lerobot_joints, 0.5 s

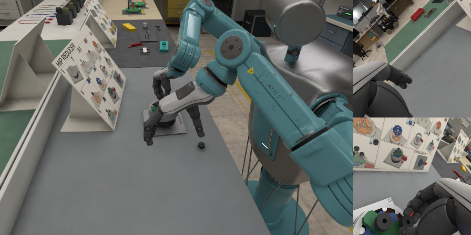R joints 141 14 -114 101 98 -101 140, 527 -120 950, 1 0 -100, 45 -90 0, 15, tips 15 32 124, 23 62 124, 6 61 124. L joints 125 52 -72 111 80 -97 57, 541 233 1061, 1 0 -100, -100 0 -1, 96, tips 15 12 123, 21 -106 124, 4 -106 125. Torso joints 156. Base. Camera 620 642 1409, -16 -80 -58, -99 17 3
{"right_j1.pos": 141.2, "right_j2.pos": 13.9, "right_j3.pos": -113.6, "right_j4.pos": 100.8, "right_j5.pos": 97.9, "right_j6.pos": -100.7, "right_j7.pos": 139.8, "right_grip.pos": 16, "right_thumb_x.pos": 14.7, "right_thumb_y.pos": 31.6, "right_thumb_z.pos": 124.2, "right_index_x.pos": 23.2, "right_index_y.pos": 62.2, "right_index_z.pos": 124.2, "right_middle_x.pos": 5.6, "right_middle_y.pos": 61.1, "right_middle_z.pos": 124.3, "left_j1.pos": 124.7, "left_j2.pos": 52.4, "left_j3.pos": -72.1, "left_j4.pos": 111.1, "left_j5.pos": 80.4, "left_j6.pos": -96.7, "left_j7.pos": 56.5, "left_grip.pos": 100, "left_thumb_x.pos": 15.2, "left_thumb_y.pos": 12.0, "left_thumb_z.pos": 123.1, "left_index_x.pos": 21.2, "left_index_y.pos": -105.7, "left_index_z.pos": 124.2, "left_middle_x.pos": 4.1, "left_middle_y.pos": -106.2, "left_middle_z.pos": 125.3, "t1.pos": 155.9, "forward.pos": 0.0, "left.pos": 0.0, "turn_left.pos": 0.0}

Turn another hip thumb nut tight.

{"right_j1.pos": 141.1, "right_j2.pos": 13.9, "right_j3.pos": -113.6, "right_j4.pos": 100.8, "right_j5.pos": 97.9, "right_j6.pos": -100.7, "right_j7.pos": 139.8, "right_grip.pos": 23, "right_thumb_x.pos": 14.2, "right_thumb_y.pos": 27.9, "right_thumb_z.pos": 124.5, "right_index_x.pos": 23.6, "right_index_y.pos": 65.9, "right_index_z.pos": 124.5, "right_middle_x.pos": 5.6, "right_middle_y.pos": 64.9, "right_middle_z.pos": 124.6, "left_j1.pos": 124.7, "left_j2.pos": 52.3, "left_j3.pos": -72.1, "left_j4.pos": 111.2, "left_j5.pos": 80.4, "left_j6.pos": -96.7, "left_j7.pos": 56.5, "left_grip.pos": 100, "left_thumb_x.pos": 15.2, "left_thumb_y.pos": 12.0, "left_thumb_z.pos": 123.1, "left_index_x.pos": 21.2, "left_index_y.pos": -105.7, "left_index_z.pos": 124.2, "left_middle_x.pos": 4.1, "left_middle_y.pos": -106.2, "left_middle_z.pos": 125.3, "t1.pos": 155.9, "forward.pos": -0.1, "left.pos": 0.0, "turn_left.pos": 0.0}
